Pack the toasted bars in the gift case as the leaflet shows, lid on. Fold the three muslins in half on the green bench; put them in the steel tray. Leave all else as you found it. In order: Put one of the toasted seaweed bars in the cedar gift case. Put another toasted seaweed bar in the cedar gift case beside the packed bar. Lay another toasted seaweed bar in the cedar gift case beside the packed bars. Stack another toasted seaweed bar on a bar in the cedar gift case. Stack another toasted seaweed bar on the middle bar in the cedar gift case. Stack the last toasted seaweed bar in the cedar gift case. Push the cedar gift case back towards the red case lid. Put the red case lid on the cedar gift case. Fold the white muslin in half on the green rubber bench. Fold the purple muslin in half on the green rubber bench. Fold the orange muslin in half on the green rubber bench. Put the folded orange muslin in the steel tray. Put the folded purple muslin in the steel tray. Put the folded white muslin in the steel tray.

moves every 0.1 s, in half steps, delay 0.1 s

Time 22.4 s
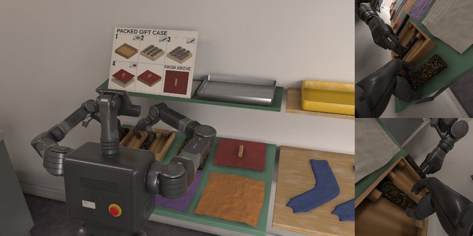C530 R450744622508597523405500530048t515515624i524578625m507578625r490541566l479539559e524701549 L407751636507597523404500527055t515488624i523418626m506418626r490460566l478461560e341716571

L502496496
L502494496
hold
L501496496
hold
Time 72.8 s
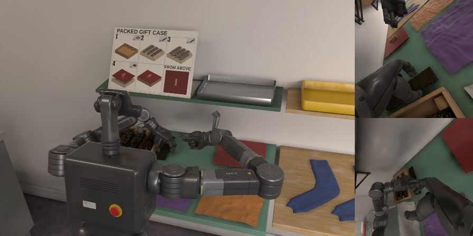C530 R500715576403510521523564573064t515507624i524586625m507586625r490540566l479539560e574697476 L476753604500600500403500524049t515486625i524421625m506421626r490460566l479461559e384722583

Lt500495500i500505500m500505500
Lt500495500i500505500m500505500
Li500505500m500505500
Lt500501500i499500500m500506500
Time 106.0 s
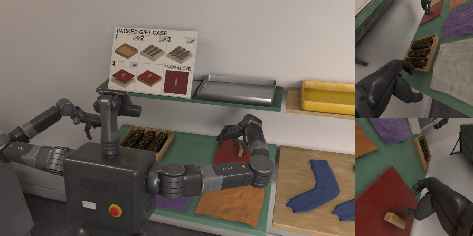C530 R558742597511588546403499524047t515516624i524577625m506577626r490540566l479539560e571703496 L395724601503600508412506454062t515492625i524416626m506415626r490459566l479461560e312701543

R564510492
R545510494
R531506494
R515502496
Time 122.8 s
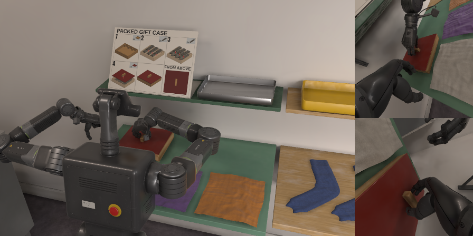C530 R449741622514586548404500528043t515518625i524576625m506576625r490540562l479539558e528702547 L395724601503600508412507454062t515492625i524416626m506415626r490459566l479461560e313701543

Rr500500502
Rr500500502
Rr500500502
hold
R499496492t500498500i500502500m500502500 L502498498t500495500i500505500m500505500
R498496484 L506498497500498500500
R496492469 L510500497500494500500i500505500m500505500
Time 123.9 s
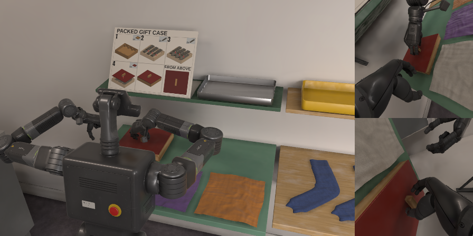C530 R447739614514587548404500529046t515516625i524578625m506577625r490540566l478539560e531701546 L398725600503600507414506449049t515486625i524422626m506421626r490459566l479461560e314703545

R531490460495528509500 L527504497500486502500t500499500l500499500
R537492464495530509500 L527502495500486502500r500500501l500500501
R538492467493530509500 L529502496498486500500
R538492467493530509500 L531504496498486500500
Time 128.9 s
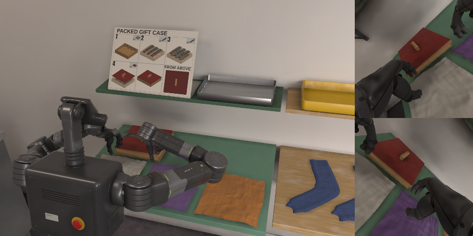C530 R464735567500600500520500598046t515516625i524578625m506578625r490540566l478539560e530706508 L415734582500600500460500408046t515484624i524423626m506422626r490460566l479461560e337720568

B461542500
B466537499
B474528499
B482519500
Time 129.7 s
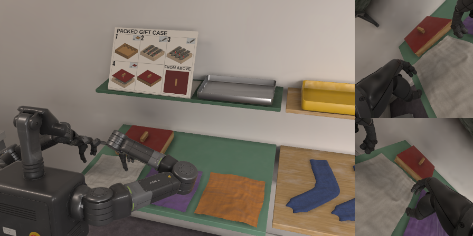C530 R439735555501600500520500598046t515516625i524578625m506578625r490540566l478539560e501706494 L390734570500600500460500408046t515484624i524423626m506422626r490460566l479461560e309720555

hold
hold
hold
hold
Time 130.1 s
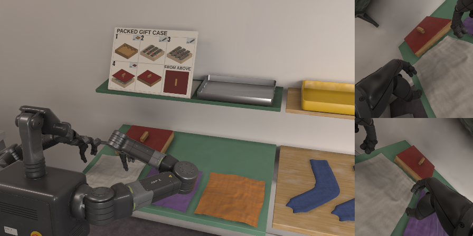C530 R439735555501600500520500598046t515516625i524578625m506577625r490540566l478539560e501706494 L390734570500600500460500408046t515484624i524423626m506422626r490460566l479461560e309720555

hold
R500508498 L500508498
R498520498 L500520498
R501532496502500500500 L500534498
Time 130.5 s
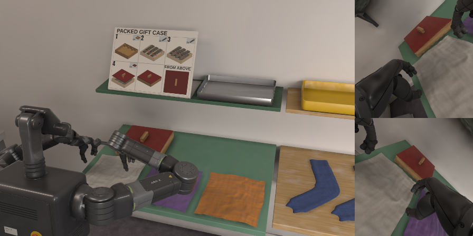C530 R439736555500600499520500598046t515516625i524578625m506578625r490540566l478539560e501706494 L390735570500600500460500408046t515484624i524423626m506422626r490460566l479461560e309720554

R500540498 L500542498502500500500
R500544498502502500500 L500546498
R500546498502502500500 L500546498502502498500
R501540496 L500544500
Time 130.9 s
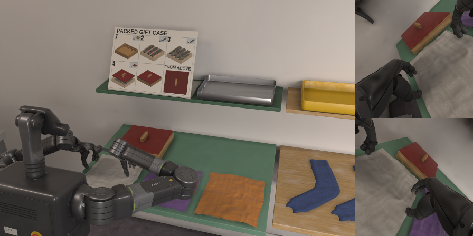C530 R439745555500600501520499598046t515516625i524578625m506578625r490540566l478539560e502711492 L390744570500600501460501408046t515484624i524423626m506422626r490460566l479461560e307725552

R501536496502500498500 L500538498
R500524498 L500526498
R500516500 L500516498
L500508498
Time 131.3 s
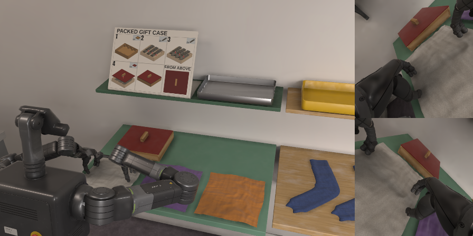C530 R439751555501600502521498598046t515516625i524578625m506578625r490540566l478539560e502715490 L391751570501600501459502409046t515484624i524423626m506422626r490460566l479461560e305729550

R500502498
hold
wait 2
R498500498 L500498500
R498502498 L500502500
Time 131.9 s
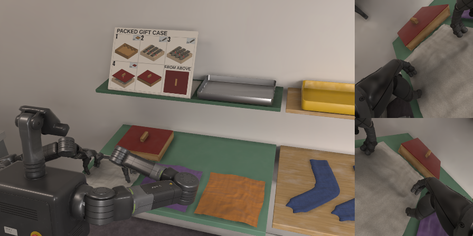C530 R439752554501600502521498598046t515516625i524578625m506577625r490540566l478539560e502716490 L391752570501600501459501409046t515484624i524423626m506422626r490460566l479461560e305729549

R498504498 L498504500
R500504500 L498506498
R500506500 L498504498
R500506498 L500504498
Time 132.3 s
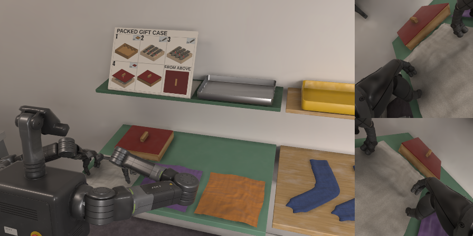C530 R439753555501600502521498598046t515516625i524578625m506577625r490540566l478539560e502716490 L391753570501600501459502409046t515484624i524423626m506422626r490460566l479461560e305730549

R500506498 L500504498
R500506498 L500506498
Rt500499500 L500508498
Lt500501500
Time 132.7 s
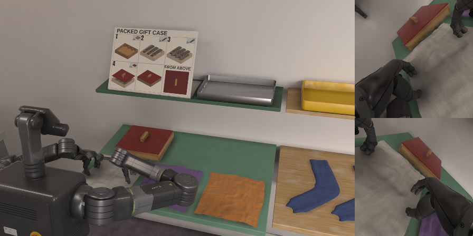C530 R439754555501600502521498598046t515516624i524578625m506577625r490540566l478539560e502717490 L391754570501600502459502409046t515484624i524423626m506422626r490460566l479461560e304730549

Lt501501500
L498506500502500500500
R498506498
hold
Rt500502500i500497500m500498500 Lt501498501i500503500m500503500
Rt500505500i500495500m500495500 Lt501495501i500505500m500505500
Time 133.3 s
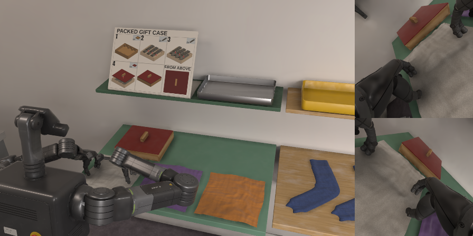C530 R439754555501600501521498598047t515516624i524578625m506578625r490540566l478539560e501717490 L391754570501600502459502409047t515485624i524423626m506423626r490460566l479461560e305730549

R500504498502500500500 Li500505500m500505500
R500504498i500495500m500495500 L498506498t500495500i500506500m500505500
Rt501505500i500495500m500495500 L500504500t500494500i500506500m500505500
Ri500495500m500495500 L500504500i500506500m500505500
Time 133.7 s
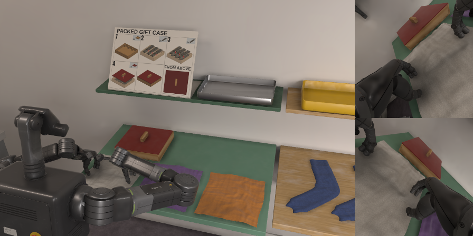C530 R439754554500600502521498598041t515517624i524573625m506572625r490540566l478539560e502717490 L391754570501600502459502409040t515483625i524428626m506428626r490460566l479461560e305730549

Ri500495500m500495500 Lt501494500i500506500m500505500
Rt500506500i500495500m500495500 Lt501492499i500506500m500506500
Ri500495500m500495500 Lt501491499i500506500m500506500
Ri500495500m500495500 Lt501494499i500506500m500506500
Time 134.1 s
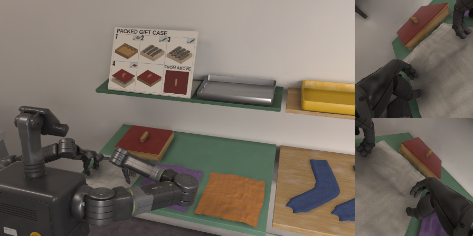C530 R439754554500600502521498598034t515517624i524566625m506566625r490540566l478539560e502717489 L391754570500600502459502409032t514483625i524436626m506435626r490460566l479461560e305730549

Rt501502500i500495500m500495500 Lt501496500i500506500m500506500
Ri500495500m500495500 Li500506500m500506500
Ri500495500m500495500 Li500506500m500506500
R500504500i500495500m500495500 Lt501496499i500506499m500506499
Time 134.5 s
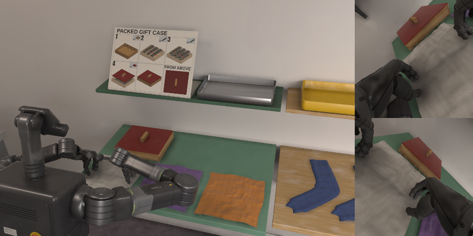C530 R439754554500600502521498598028t515517625i524560626m506560625r490540566l478539560e502717489 L391754570501600502459502409024t514482625i524443626m506442626r490460566l479461560e305730549

Ri500494500m500495500 Li500507499m500506499
Ri500494500m500495500 Li500506499m500505500
R500504498i499494500m500495500 Lm500504500
Ri499494499m500495500 L498504500i500503499m500505500
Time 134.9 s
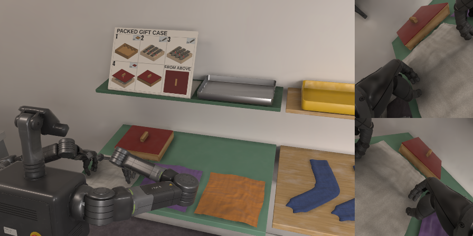C530 R439754555500600502521498598022t515517625i524554626m506554625r490540566l478539560e502717490 L391754570501600502459502409018t514482625i524450625m506449625r490460566l479461560e305730549

Ri500494499m500495500 Lt501485498i498503499m500504498r500500499l500500499
Rt500507499i500498499m500499499 Lt502474495i497508497m499508495r500500497l501500497
Rt501518497i498495498m500496497r500500499l501500499 Lt503465490i496512495m499511492
Rt502529493i497491496m499491494r500500497l501500497 L500504500t503472491i496511495m499510494r500500497
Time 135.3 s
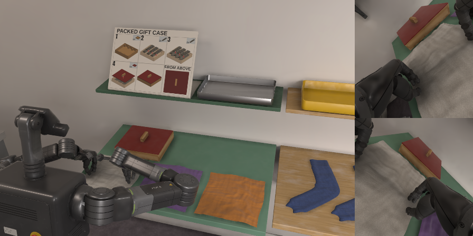C530 R439754554500600502521498598015t515517625i524547625m506549625r490540566l478539560e502717489 L391754570501600502459502409004t515473624i523455624m506455623r490460565l479461559e305730549

Rt503536490i497490495m499488493 Li497511494m499508496r500500497l501500497
R500498498500500500500i497493496m499490495r500500497l501500497 L500498498
Rt503521492m499493497r500500497l501500497 Lt503480492i496509495m499507497r500500497
Rr500500497 Lt503479492r500500497l500500498
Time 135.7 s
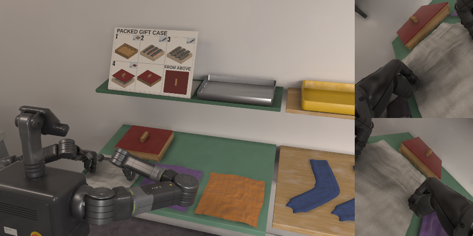C530 R439754554500600502521498598000t514535622i521542623m505541620r490540563l479539557e502717489 L391754570501600502459502409000t515464622i523457623m505459621r490460561l479461555e304730549

Rt503521492i496492496m499493497r500500497l500500498 Ll500500498
Rr500500497l500500498 Lt502479492i495509496r500499497
Rl500501498 Ll500499498
R498496500t502517494i498495497m500499498r500501497l500501498 L498496500l500499499
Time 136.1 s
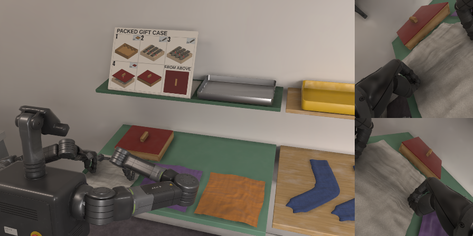C530 R439754554500600502521498598000t516537622i523544623m506540622r491540559l479539554e502717489 L391754570501600502459502409000t516462622i524456623m506459622r490460558l479461553e305730549

R500492502t501509497i499500499m500504500l500501498 L498492500r499499499
R501486504t499500500i501504501m500507502r499501497l500501498 L500486502l500499499
R501482504500498500500t499497501i501506502m499507503r499501499 L500480502500498500500r499499499
R501482504r499502501l500501501 L500480502r500498499l500499499
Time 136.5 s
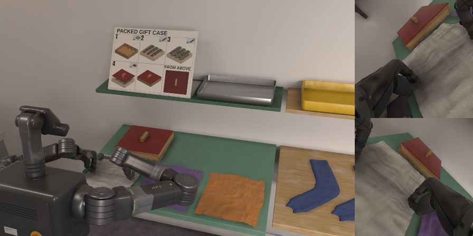C530 R439753555500600502521498598000t515536623i522545624m506544622r491541556l479540551e502716490 L391753570501600502459502409000t516461622i524455624m506460622r490459557l479460552e305730549

R502484502r500501503l500500502 L500484502i495508495m499502496l500499500
R500490500t501510497i500499499m500496498r500500503l500500503 L500490500i496507496l500499500
Rt503521491i498494496m499490494 L500494500i497509495
Rt503523490i498492495m499489493r500501499l501500500 Lt501485494i499509496m499502499r500499499l500499499
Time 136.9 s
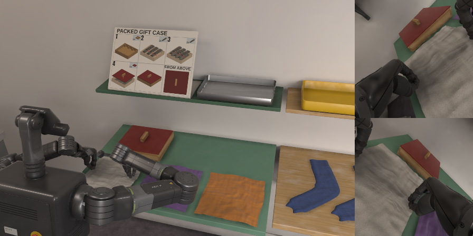C530 R440750556500600501520498598000t514535623i523545624m505549624r490542558l478541553e502715490 L391750571501600502460502408000t516460622i521452625m506458621r490457556l478458551e306729550

R500498500t502512495i499497498m501496497r500501497l500501498 Lt500495498i498504498m499498501r500499498l500499498
Rt502501499i500502500m502501501 Lt498504501i498498501m499495503
Rt500494502i500506502m500504503r500501498l500501498 Lt498507501i500498501m500494503
Rm500503502 Lt498512503i502490503m500492504
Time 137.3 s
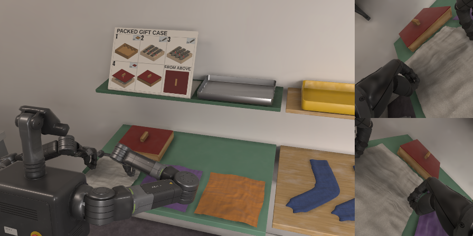C530 R440750556500600501520498598000t515539621i524546624m506546623r490542557l478542552e502715490 L391750571501600502460502408000t516460622i524451625m505456622r490456554l478457549e306729550

Rt500495501r500500502l501499501 Lt499520504i502472504m501481506r500507513l502504504
Rt500498500r500499503l501499503 Lt500533503i501460502m500463505r499498547l504509526
Rr500499503l501499503 Lt500541498i499457497m499454501r496460566l501491552
Rt500501501r500499502l500499502 Li498469495m498459497r494430553l494450553
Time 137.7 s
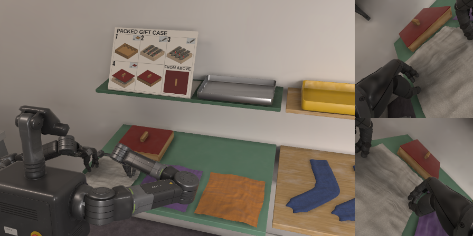C530 R439750556500600502520498598001t515534623i524550625m506549625r490542558l479541552e502715490 L391750571501600502460502408035t515481626i526426629m506435629r490465569l480463555e306729550

Ri500499500 Lt500517497i496482496r498437522l491434530
Rt501501500i499499499 Lt500506498i496494498m499489497l494451505
Rt501501500m500499500r500500501 Lt501502500i497498500r502490498l497475493
Rt501502499i499499499m500499499l501500501 Li499499500l499490495
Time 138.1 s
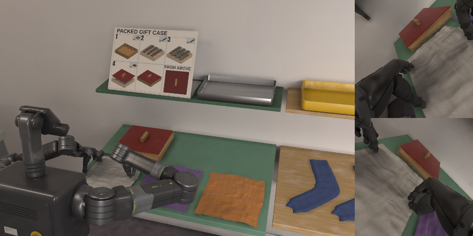C530 R439750556500600501520498598000t515534624i524549625m506549625r490541560l478540554e502715490 L391750571501600502460502408096t515511623i522395624m504395626r486396622l473406607e306729550

Rt501512496i499495498m500494497
Rt500498501i501503501m500502501r500499502l500500502
Rt499499502r500499506l500499505 Ll501500500
Rt499492503i502511503m500506502 Ll501501501
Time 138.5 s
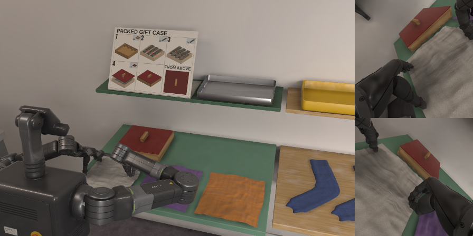C530 R439750556500600501520498598000t516538623i523548624m506547624r490541561l479540555e502715490 L391750571501600502460502408096t515512623i521394624m504394625r487393622l472396602e306729550

Rt499481504i502527505m501521505r499499519l501497508
Rt500464501i502541502m500540504r498512542l500502529 Ll500499500
Rt501460498i498539499m498549500r494547554l497527547
Rt501471496i498529496m497534497r498559540l493557540
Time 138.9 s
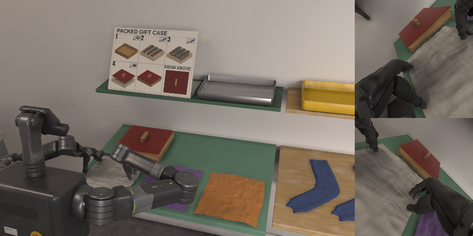C530 R439750556500600501520498598038t514518627i526574629m507568629r490539583l479536568e502715490 L391750571501600502460502408096t515512623i521394624m504394625r487393622l473397603e306729550

Rt500484497i495518496r499553515l493563515
Ri497509497m499508497r502524501
Rr501513498
Rl500506497
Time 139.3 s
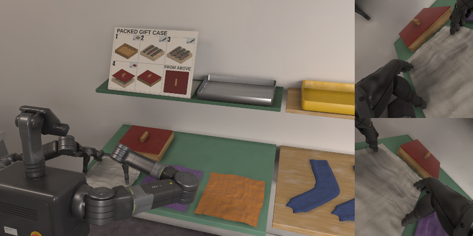C530 R440750556500600501520498598096t515489623i522604625m504603626r487601623l472599605e502715490 L391750571501600502460502408096t515512623i521394624m504394625r487393622l473397603e306729550

hold
hold
hold
Rt500508501i500492501m500495500r500496500l500497502 Lt500492501i500507501m500504500r500504500l500503502
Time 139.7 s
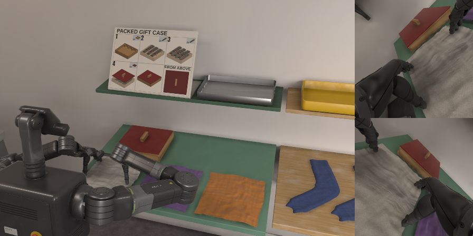C530 R440750556500600501520498598096t515488623i521606624m504606625r488607622l472605602e502715490 L391750571501600502460502408096t515512623i521394624m504394625r487393622l473397603e306729550

Rt500513501i500486501m500490500r500491500l500493504 Lt500486501i500512501m500509500r500510500l500508504
Rt500515501i500485501m500487500r500488500l500492504 Lt499485501i500514501m500512500r500512500l500510505
Rt500512500i500489500m500487500r500489500l500491504 Lt499488500i500512500m500512500r500512500l500509504
Rt500505500m500494500r500489500l501491504 Lt500494500i500505500m500511500r500511500l500504502
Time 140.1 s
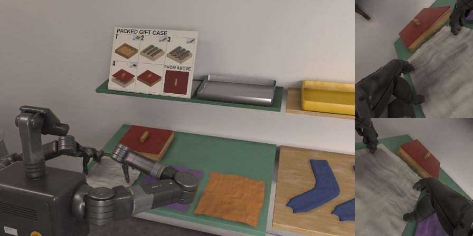C530 R439750556500600501520498598076t515502624i521591625m504595625r488596622l472597606e502715490 L391750571501600502460502408077t515498624i521408625m504404625r488404622l472405607e306729550

Rt500503500m500495500r500495500 Li500504500m500505500r500505500l500504501
Rm500497500r500496500 Lt500499500i500501500m500503500r500503500
Lm500502500r500501500
R500500498 Ll499497499
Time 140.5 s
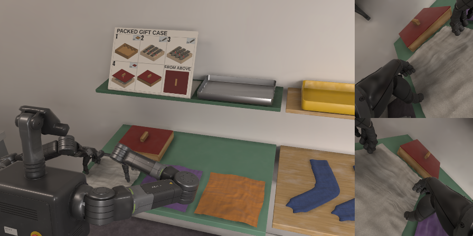C530 R439750556500600501520498598067t515506624i521587625m504588625r488589622l473590609e502715490 L391750571501600502460502408067t515494624i521413625m504412625r488411622l473413610e306729550

L498500498m500501500r500501500
hold
R498500498 L500500498498500500500
L500500498
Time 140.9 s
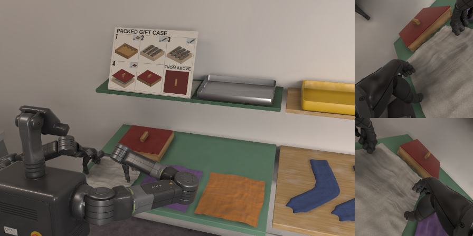C530 R440750556500600501520498598066t515506624i521587625m504588625r488588622l473590609e502715490 L391750571501600502460502408066t515494624i521413625m504413625r488412622l473412610e305729550

R498502498
L500500498
R500500498 L500500500
R500500500 L500502500
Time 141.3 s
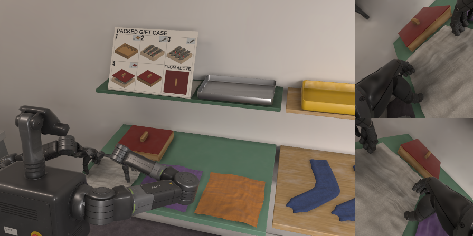C530 R439751556500600501520498598066t515506624i521587625m504588625r488588622l473590609e502715490 L391751571501600501460501408066t515494624i521413625m504413625r488412622l473412610e306729550

hold
R500500498 L498500498500498500500
R500500498 L498500498
hold
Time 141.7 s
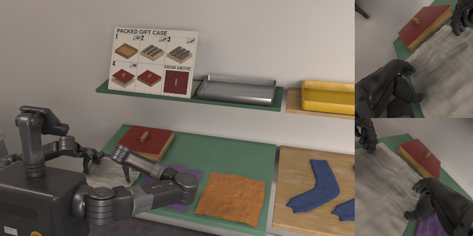C530 R440751556500600501520499598066t515506624i521587625m504588625r488588622l473590609e502716490 L391751571501600501461501408066t515494624i521413625m504413625r488412622l473412610e306729550

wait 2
R498500498 L500500498
R498506498 L500506498
R498512498 L500512498
R500514500 L498512500
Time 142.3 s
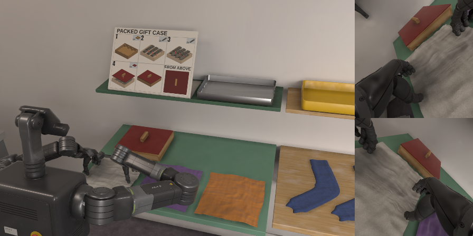C530 R440752556500600501520499598066t515506624i521587625m504588625r488588622l473590609e502716490 L391752571501600501461501408066t515494624i521413625m504413625r488412622l473412610e306730549

R500512500 L498510500
R500510498 L498508500
R500510498500500498500t500501500 L500510498
R500508498t500501500
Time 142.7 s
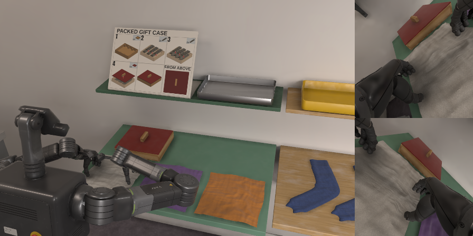C530 R440754556500600502520498598067t515506624i521587625m504588625r488588622l473590609e502717489 L391754571501600501461501408066t515494624i521413625m504413625r488412622l473412610e305730549

L498506498
L498506498
R501506496t501502500 Lt501499500
R501504496 L498504498
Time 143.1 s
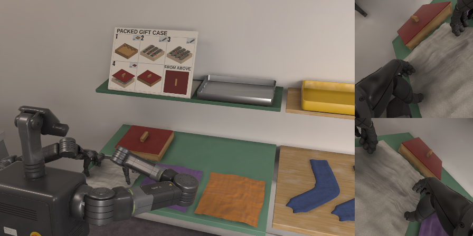C530 R439754556501600501520499598066t515506624i521587625m504588625r488588622l473590609e501717490 L391754571501600501461501408066t515494624i521413625m504413625r488412622l473412610e305730549

Lt501498501
Rt501502501m500499501
L498502498l500498499
Rm500499500
Li500501500r500503500l500500499
Lt500494500i500503500m500502500r500506500l499503499
Lt500489500i500506500m500503500
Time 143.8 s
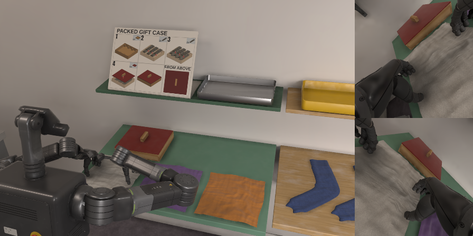C530 R439754556501600501520499598066t515506625i521587625m504587625r488588622l473590609e501717490 L391754571500600501461501408065t515494625i521413625m504413625r488414622l473414610e305730549

Ri500498500m500499500r500499500 Lt500487499i500506500m500504500
Rt500506500i500493500m500493500r500494500l500494500 Li500505500m500504500r500502500l500500499
Rt500511500i500487500m500488500r500488500l500489500 L500504500t501487499i500504500m500504500r500503500l500502500
Ri500488500m500488500r500488500l500489500 Lt501488499i500505500m500506500r500506500l500505500
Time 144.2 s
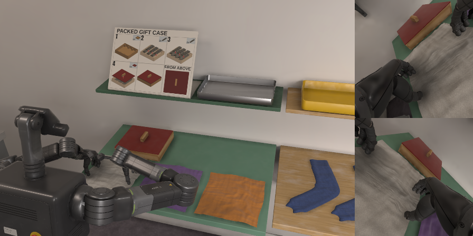C530 R439754556501600501520499598061t515507625i521583625m504583625r488585622l473586610e501717490 L391754571501600501461501408054t515487624i521420625m504416625r488418622l472417609e305730549

R502504500502500500500t501500500i500495500m500495500r500495500l499496500 Lt501489499i500505499m500507499r500506500l500506500
Rt500501500m500501500r500494500l500495500 Lt501490499i500505499m500507499r500505500l500506500
Rt501506500i500498500m500500499r500494500l500494500 L500504500t501490499i500505500m500506500r500505500l500505500
Rt500501500i500499500m500499500r500498500l500499500 Li500504500m500504500r500504500l500504500
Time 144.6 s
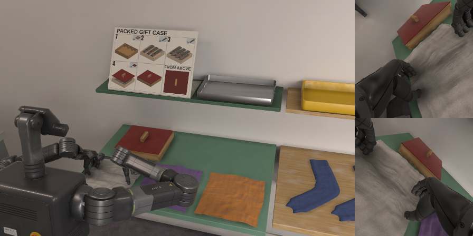C530 R439754556500600501519499598054t515506625i521575625m504576625r488574622l473577609e502717489 L391754571500600501461501408043t515483624i521426625m504423625r488425622l472423609e305730549

Rt500506500i500498500m500497500l500501500 Lt501489499m500503500r500504500l500503500
Rt500511500l500501500 Lt501489499i500503500m500504500r500503500l500503500
Rt500513500 Li500503500r500503500l500503500
Rt500503500r500498500l500497500 Lt501490499i500503500m500503500r500503500l500503500
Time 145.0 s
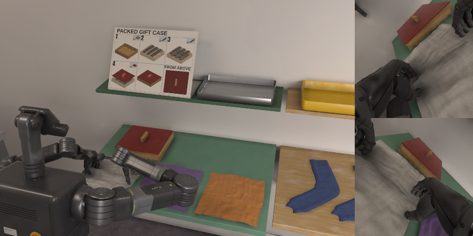C530 R439754556500600501519499598051t515507625i521573625m504573625r488574622l473575609e502717489 L391754571500600501461501408035t515479624i521430625m504428625r488430622l472428609e305730549

Rt501508500i500496500m500498500r500494500l500494500 Lm500503500r500504500l500504500
R502506500t501504500i500499500m500500501r500497500l500498500 Lt500495499
Rt501510500i500498500m500499500r500496500l500497500 Lr500503500l500503500
Rt500504500r500502500l500502500 Lt500497500
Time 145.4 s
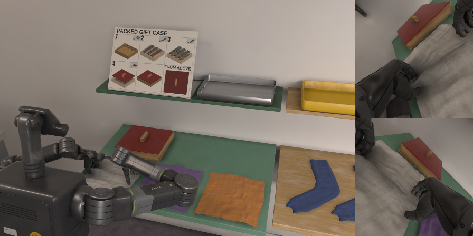C530 R439754556500600501519499598049t515508625i521571625m504572625r488569622l472571609e502717489 L391754571501600501461501408030t515477624i521432625m504431625r488434622l472432609e305730549

R502504500t501509499i500497499m500498499r500497500l500497500 Lt500498500i500499500
Rt501513499i500495499m500497499
Rt501515499i500495499r500496500l500496500 Lr500501500l501501500
Rt501514499i500495500m500497500r500497500l500497500 Lt500498500
R500498500500500500500t500505500i500502501m500501501r500504500l500504500 L500498500500500500500
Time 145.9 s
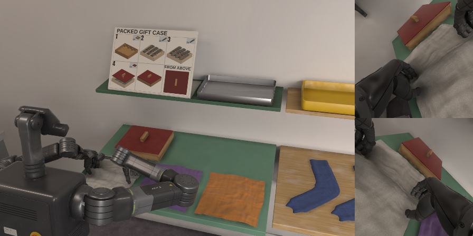C530 R439754556500600501519499598040t515512624i521566624m504569624r488566622l472568609e502717489 L391754571501600501461501408031t515477624i521431625m504431625r488435622l472433609e305730549

Rt500509499i500500501m500499500r500499500l500499500
Rt501512499i500497500m500497500r500497500l500497500
Rt501512499i500495499r500494500l500494500
Rt501509499i500495499m500496500r500495500l500495500
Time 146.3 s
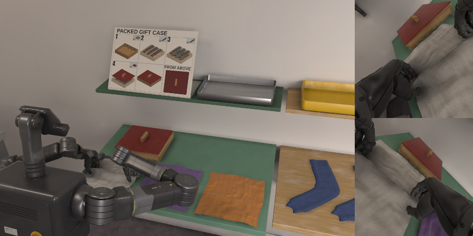C530 R439754556500600501519499598027t515523623i521564625m504567625r488565622l472567610e502717490 L391754571500600500461500408031t515477624i521431625m504431625r488436622l473434609e306730549

Ri500496500m500496500r500495500l501495500 Lt500501500i500497500m500497500r500492500l500492500
Rt499501500 Lt500503500i500496500m500496500l500491500
Rt499498501r500496500l500497500 Lt500504500r500492500
Rm500498500r500497500l500497500
